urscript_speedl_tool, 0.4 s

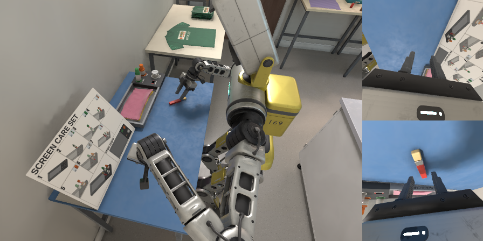R -6 787 844, -49 84 -25, 45 0 -89, 45. L -126 630 322, -24 93 26, -93 -30 21, 40. Base. Camera 839, 0 77 64, 100 0 0

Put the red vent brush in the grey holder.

speedl(in_tool([0.031, -0.001, 0.053, 0.00, 0.00, 0.00]), a=5) # right
rq_move(151) # right
speedl(in_tool([0.000, 0.000, 0.000, 0.00, 0.00, 0.00]), a=5) # left
rq_move(163) # left
set_base([0.000, 0.000, 0.000])
